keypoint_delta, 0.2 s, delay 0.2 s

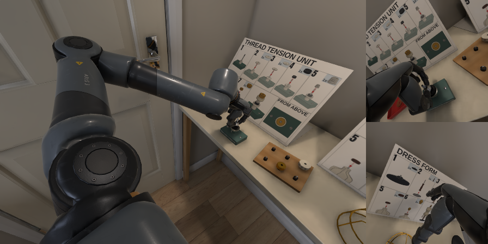R 513 244 155, 0 100 0, 98 0 22, 96, tips 17 -13 122, 29 106 123, 6 107 125, -18 107 121. L 200 411 442, 0 100 -1, -77 -1 -64, 4, tips 17 -32 107, 25 -59 109, 6 -45 63, -13 -42 57. Camera 471, 0 67 74, 100 0 0

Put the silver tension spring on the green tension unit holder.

R500500500 L500508499504501504497501498t501495499i500505498m500500500r500501501
